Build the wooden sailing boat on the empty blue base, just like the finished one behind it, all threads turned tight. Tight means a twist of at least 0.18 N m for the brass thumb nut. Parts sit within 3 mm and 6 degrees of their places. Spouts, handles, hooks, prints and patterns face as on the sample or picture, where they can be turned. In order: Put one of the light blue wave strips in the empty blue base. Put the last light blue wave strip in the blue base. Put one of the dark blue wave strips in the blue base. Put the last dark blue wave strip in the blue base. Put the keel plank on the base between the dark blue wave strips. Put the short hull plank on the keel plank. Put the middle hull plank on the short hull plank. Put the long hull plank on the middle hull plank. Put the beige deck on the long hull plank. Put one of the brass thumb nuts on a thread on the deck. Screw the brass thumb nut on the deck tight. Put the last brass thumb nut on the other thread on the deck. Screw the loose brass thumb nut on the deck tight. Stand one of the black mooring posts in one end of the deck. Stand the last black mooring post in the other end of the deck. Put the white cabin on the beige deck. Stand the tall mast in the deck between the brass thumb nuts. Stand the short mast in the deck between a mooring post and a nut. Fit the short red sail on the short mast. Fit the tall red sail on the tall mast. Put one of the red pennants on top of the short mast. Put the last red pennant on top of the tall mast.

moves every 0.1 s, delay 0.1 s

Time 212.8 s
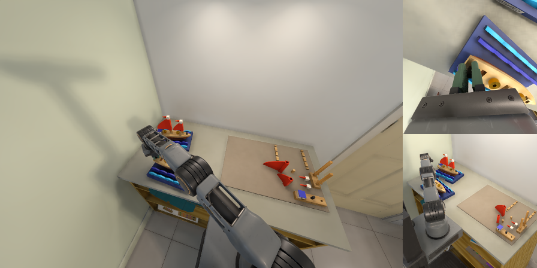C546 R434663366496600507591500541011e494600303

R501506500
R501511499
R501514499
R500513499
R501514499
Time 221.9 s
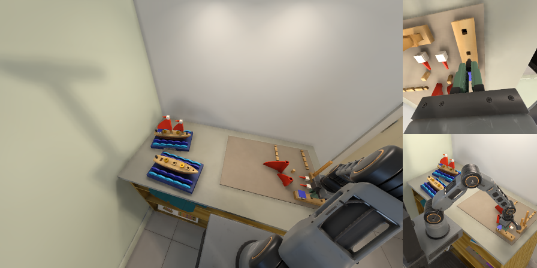C546 R636668314501600500483500401009e587555279

R450491510499474501500
R448496510500472501500
R448496510500472501500
R448496511500471500500
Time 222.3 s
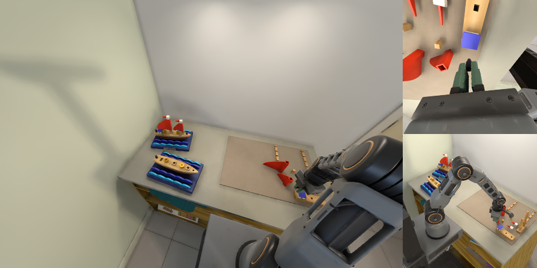C546 R615664319501600500522500402009e575549279

R447496511500469500500
R447495511500468501500
R448495510500468501500
R448496511500467501500
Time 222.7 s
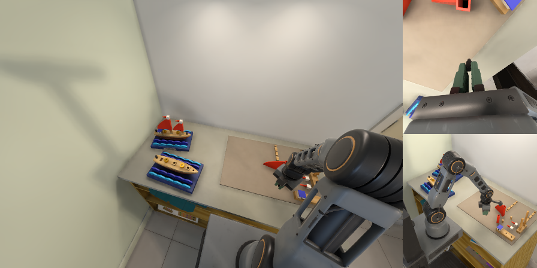C546 R594662323501600500558499419009e567546278

R448496511500466501500
R448496511500466501500
R448496511500466501500
R447496511500466501500
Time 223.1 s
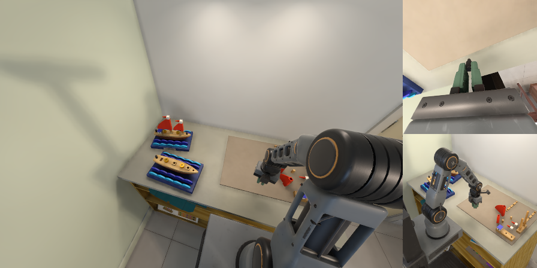C546 R569660328501600500593499463009e555544277

R447495512500466501500
R447495512500466501500
R448496512500466501500
R448496512501467501500
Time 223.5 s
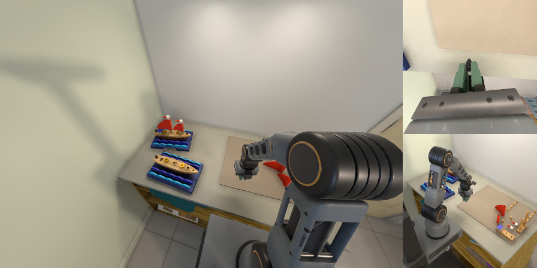C546 R546658333501600500599500513009e546544278

R447496511501468501500
R447496511500468501500
R447496512500469500500
R447496513500470500500
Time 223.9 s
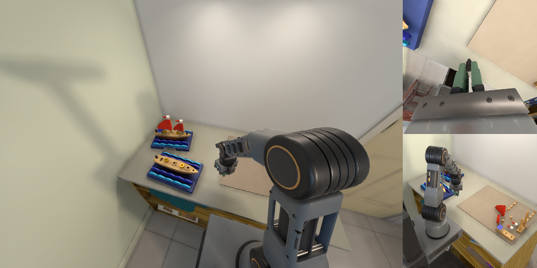C546 R523656337500600500582500558009e538546281

R447496512500471501500
R447496512500472501500
R449497511500474501500
R460505508500480501500
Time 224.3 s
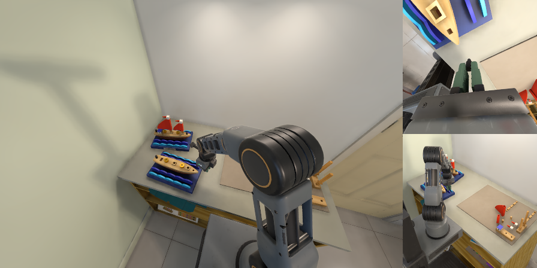C546 R500654342500600500550500587009e528550285

R475512506500487500500
R488510504500494500500
hold
hold
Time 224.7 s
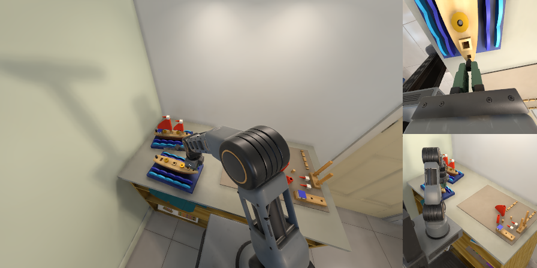C546 R491658344500600500535500594009e524553288

hold
hold
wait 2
R500503500
R500505500
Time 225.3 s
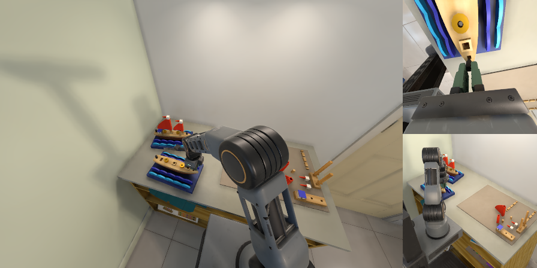C546 R491658344500600500535500594009e524554289

R501507500
R501507500
R500507500
R500506500
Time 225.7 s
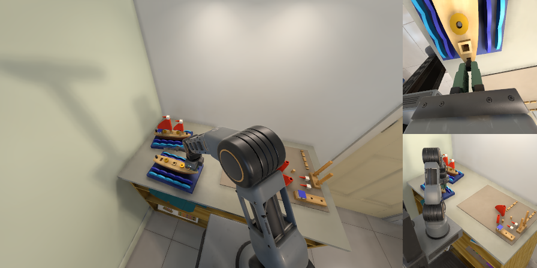C546 R491661344500600500535500594009e523555290

R500504500
hold
hold
R500506500
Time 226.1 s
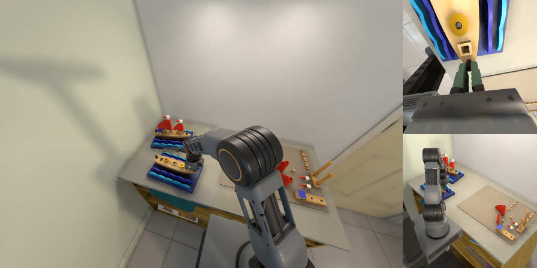C546 R491662344500600500535500594009e523555290

R500510500
R500512500
R500513500
R500514500
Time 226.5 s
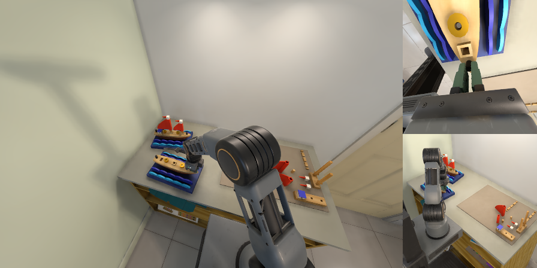C546 R490663345500600500535500594009e522556292

hold
hold
R500509500
R500504500
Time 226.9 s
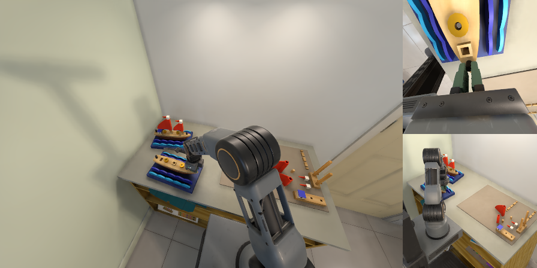C546 R491663345499600501535500594009e522556292

R500501500
R500499500
hold
hold
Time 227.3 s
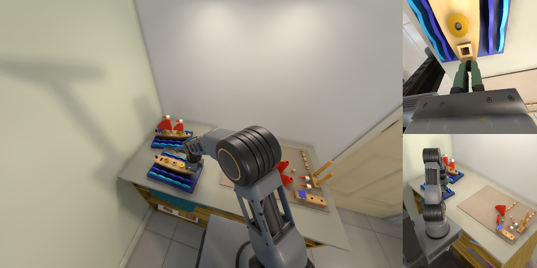C546 R491663344500600500535500594009e523556291

R500501500
R500502500500500500513
R500503500
hold
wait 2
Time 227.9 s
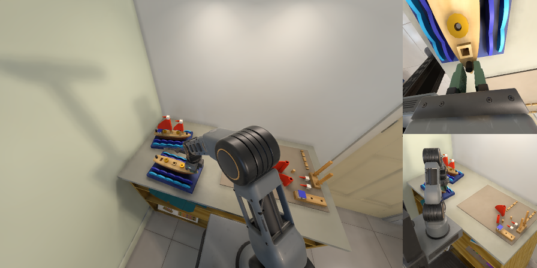C546 R491664344500600500535500594022e522556291

hold
R500484500500500500530
R504471500500502501500
R522476496500511501500
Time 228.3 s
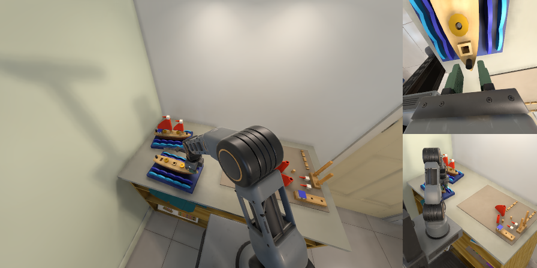C546 R491657344500600500536500593040e525553288

R541490492500522500500
R551498490500528499500
R553502489500530499500
R553504489500532500500
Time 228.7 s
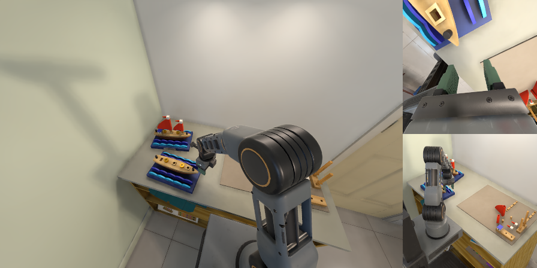C546 R511655340500600500568500573052e534547283

R554504489500533500500
R554503489500533500500
R553503489500534499500
R553504490499535499500
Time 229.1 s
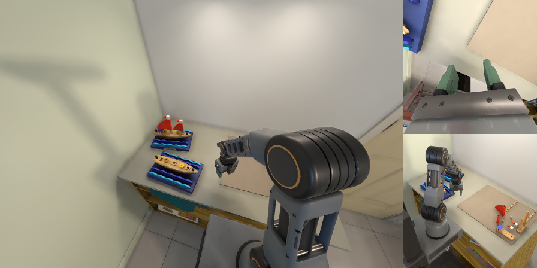C546 R535657335499600501595500530052e544544279

R554504490499536499500
R554504490500536499500
R553504489500536499500
R553504490500537500500
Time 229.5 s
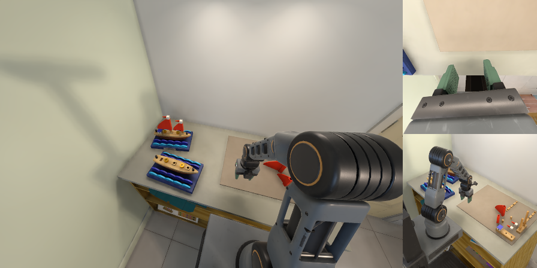C546 R558659331500600500597500477052e552543277

R554504490500537500500
R555504489500537499500
R554503490500537499500
R554504490499536499500
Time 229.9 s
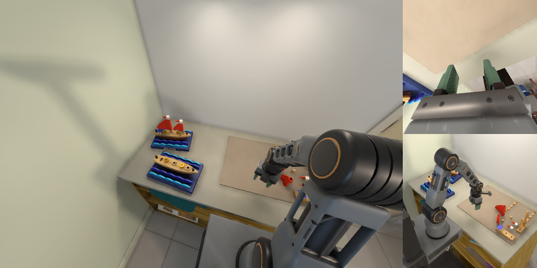C546 R582660326499600501570501428052e561544277

R554504490499535499500
R555504490500535499500
R555504490500534499500
R554504490500533500500
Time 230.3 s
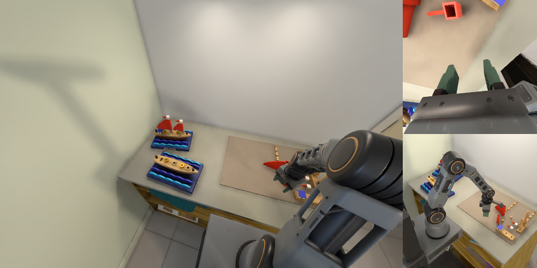C546 R605662321500600500524500403052e572547278

R554504491500533500500
R553507491499531499500
R548511492499527499500
R530520495500516499500
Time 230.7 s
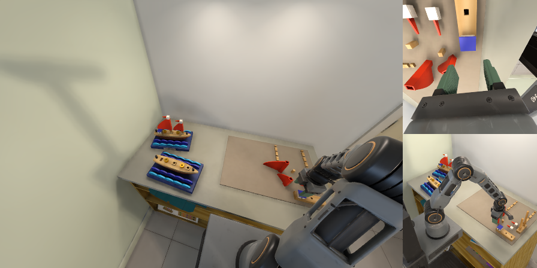C546 R627665317499600500479500402052e584553279

R511526498500506499500
R502518500
R500506501
hold
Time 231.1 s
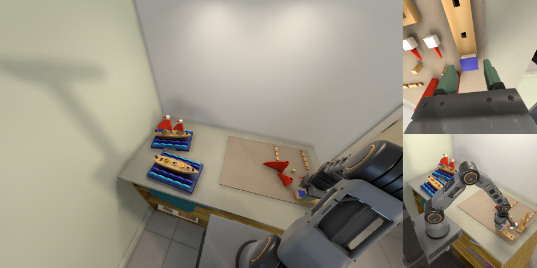C546 R630672316500600500473500404052e588557281

hold
hold
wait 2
R500508500
R501516501
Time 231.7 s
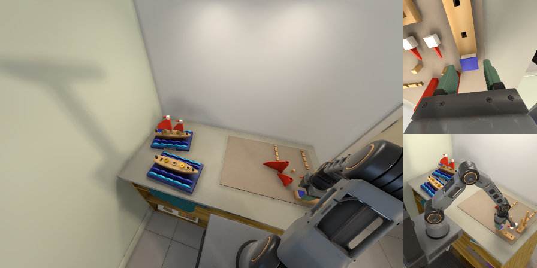C546 R630672316500600500474500404052e589558282

R501519501
R500516500
R500509500
hold
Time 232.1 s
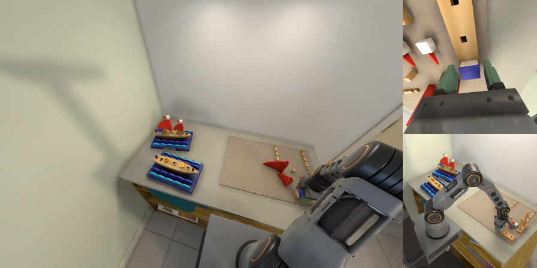C546 R630680316500600500474500404052e592562284

hold
R500499500500500500460
R500500500500500500460
R500500500500500500460
hold
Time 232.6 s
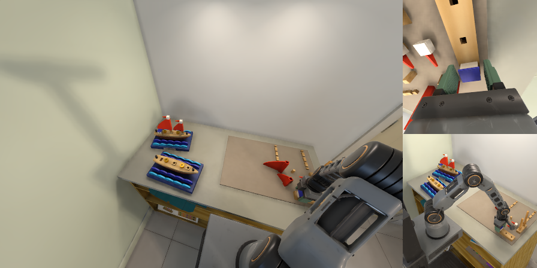C546 R630680316500600500474500404050e592562284

R500500500500500500460
R500500500500500500463
hold
hold
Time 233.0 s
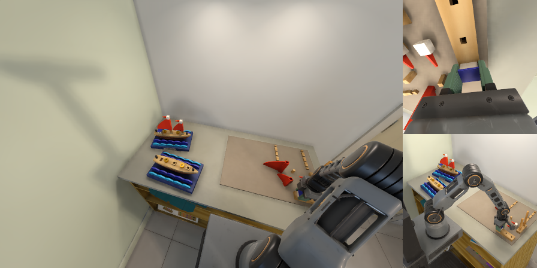C546 R630680316500600500474500404034e592562284

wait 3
R499486500
R496474501500498500500
R482470504500491500500
R466474508500485500500
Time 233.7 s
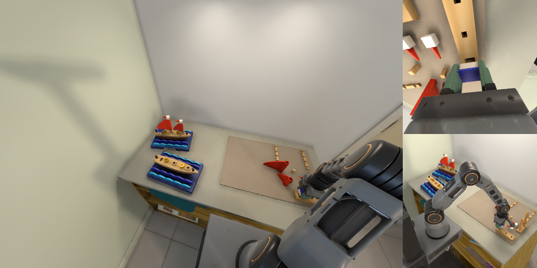C546 R627671317500600500479500402034e586556282

R455482511500479500500
R450490512500476501500
R448493513500474501500
R447493513500473501500
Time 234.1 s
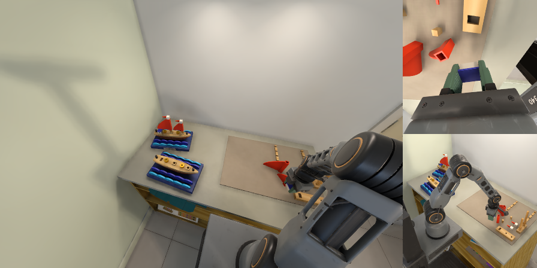C546 R606665322501600500514500401034e573549280

R447494512500473501500
R448494512500472501500
R448494513500471500500
R448493513500471500500
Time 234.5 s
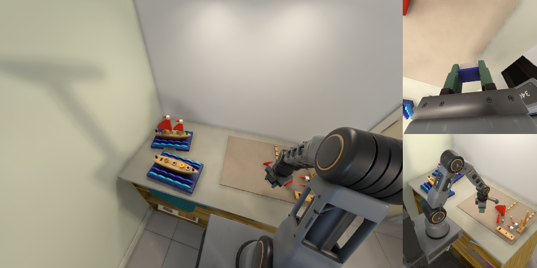C546 R583662328501600500553499415034e562546280

R448493513500471501500
R448494513500471501500
R447494513500470501500
R447494513500470501500
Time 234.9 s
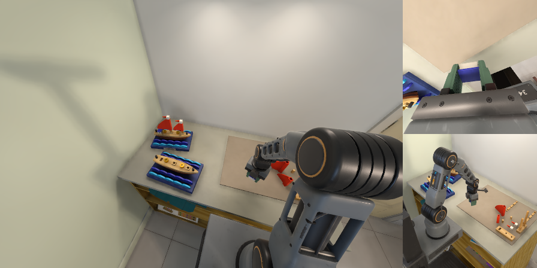C546 R560659333501600500584499446034e553544280

R448494513500471501500
R448494514500472501500
R447493514500472501500
R447493514500473500500
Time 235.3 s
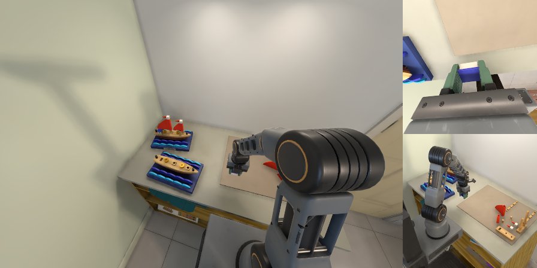C546 R537656339500600500599500486034e544545281

R447494514500474500500
R447494514500474501500
R447494513500475501500
R447494513500476501500
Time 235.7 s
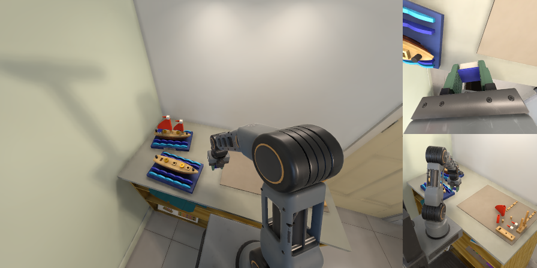C546 R514653345501600500597499525034e535548284

R447494514500477501500
R447494514500477501500
R447494513500478500500
R448494513500479500500
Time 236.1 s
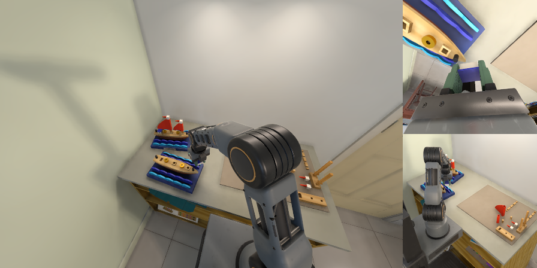C546 R491650350500600500583500556034e525553289

R448494514500480501500
R448494514500480501500
R447494513501481500500
R447494513501482500500
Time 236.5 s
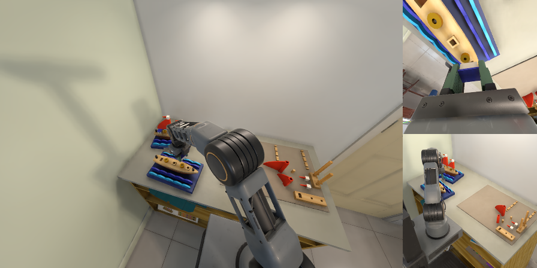C546 R468648356501600500562499578034e514563294

R448496513500482501500
R450500513500483501500
R457512511500485501500
R466525508500489501500
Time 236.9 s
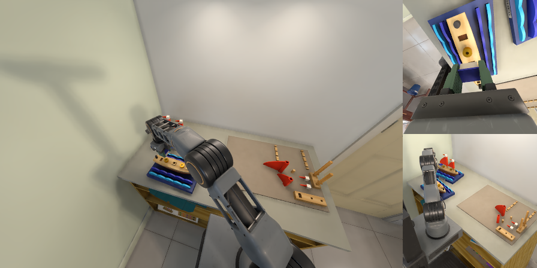C546 R447648361500600500540500591034e502580300

R480532505500494500500
R492531503501497500500
R498519501
hold
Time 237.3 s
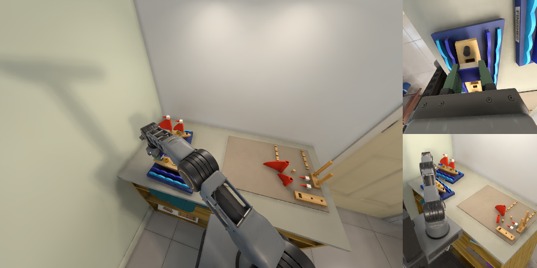C546 R441660362500600501534499594034e497591302

hold
hold
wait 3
R500503501
R500506501
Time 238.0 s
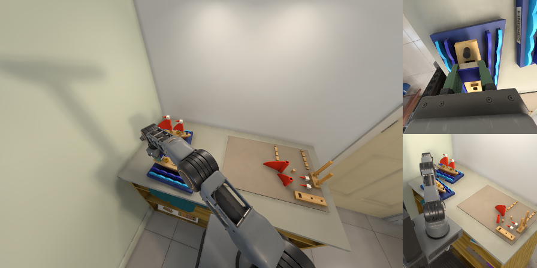C546 R441661363500600501535499594034e497591302

R501508500
R501507500
hold
hold
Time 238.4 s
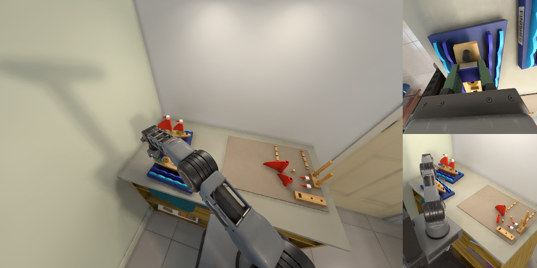C546 R441663363500600500535500594034e497592302

R500501500
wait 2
R500505500
R500509500
R500512500
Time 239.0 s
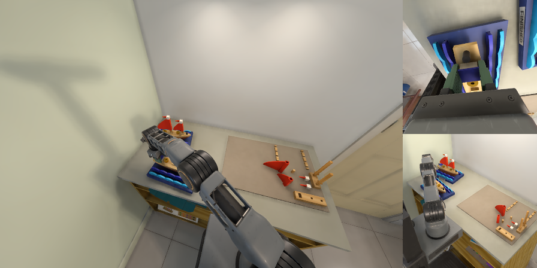C546 R441664363500600501535499594035e497593303

R500513501
R501514501
hold
hold
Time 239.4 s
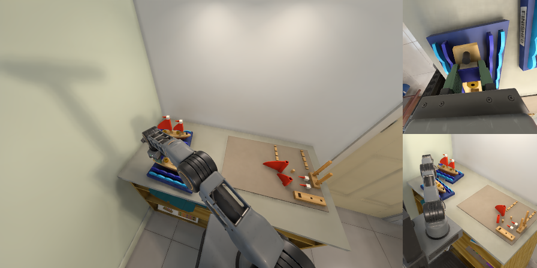C546 R441665363500600501535499594034e497593303

R500509501
R500505501
R500502501
R500499501
hold
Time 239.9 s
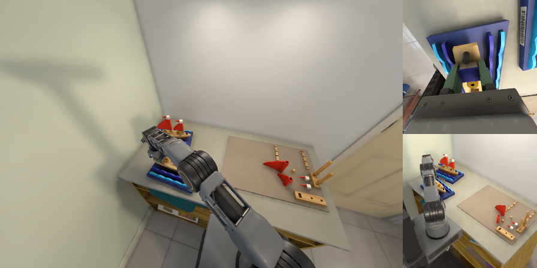C546 R441664363500600501535500594034e497593303

hold
R500501500
R500502501500500500511
R500503501
hold
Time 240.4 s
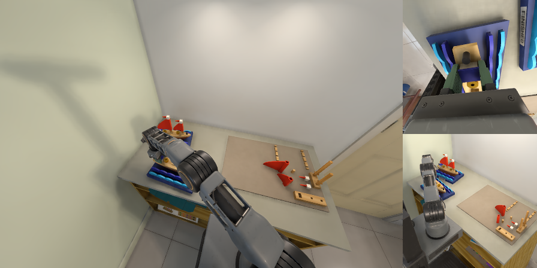C546 R441664363500600500535500594034e497593303

hold
hold
hold
R501499499
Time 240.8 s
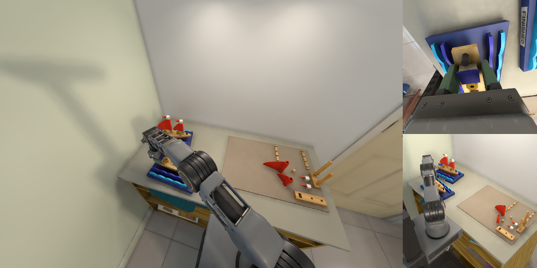C546 R441665363500600500535500594045e497594303

hold
hold
hold
R500487500
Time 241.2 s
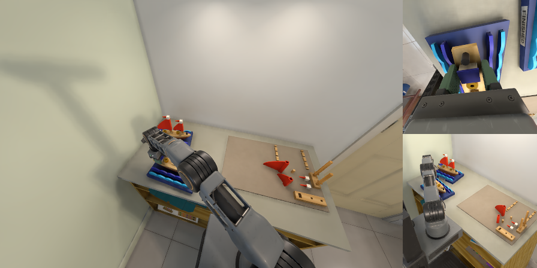C546 R442665363500600500535500594045e497593303

R503474500500501500500
R518470499500506500500
R534475497500511500500
R546483496500514500500
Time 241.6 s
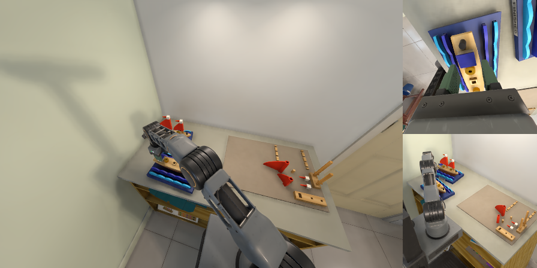C546 R449654362500600500542500591045e502581300

R551491495500516500500
R554496496500518500500
R554496496500518500500
R554496495500518500500
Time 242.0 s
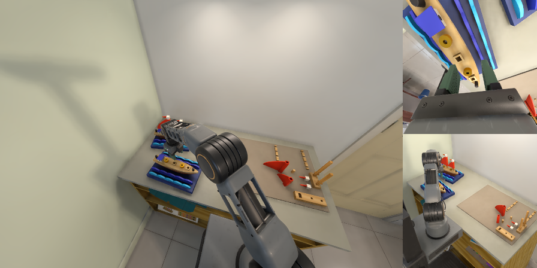C546 R472651360499600501564500577045e515565297

R553496495499519499500
R553496496499520499500
R553496496500520500500
R553496495500520500500
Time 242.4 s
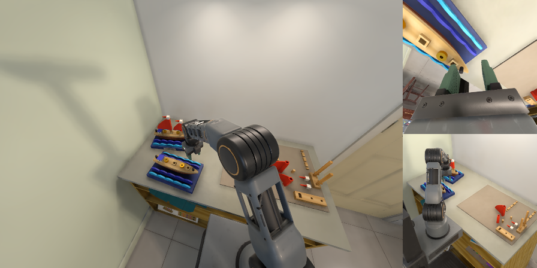C546 R495650358499600501584500555045e527556293

R554496495500521499500
R554496496500521499500
R553496496499522500500
R553496496499522500500
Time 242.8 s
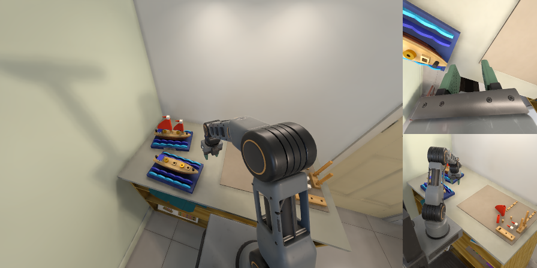C546 R518648356500600500597500525045e537550289

R553496496500523499500
R553496496500523499500
R553496496500523500500
R553496496500524500500
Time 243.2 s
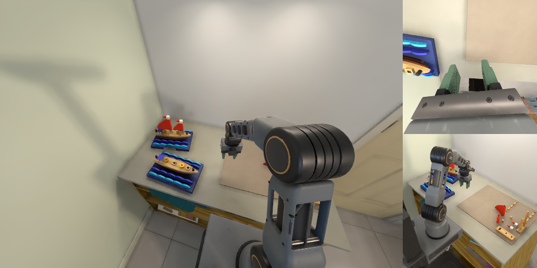C546 R542646354500600501600501490045e546547285

R553497496500524499500
R553496496500524499500
R553496496499524499500
R553496497500523500500
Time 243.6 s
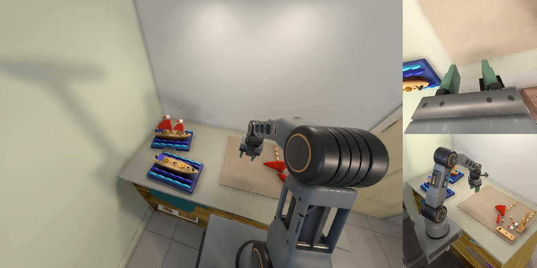C546 R565645352500600500589500455045e554546284

R553497497500523500500
R553496496500524499500
R553496496500523499500
R553496496500522500500
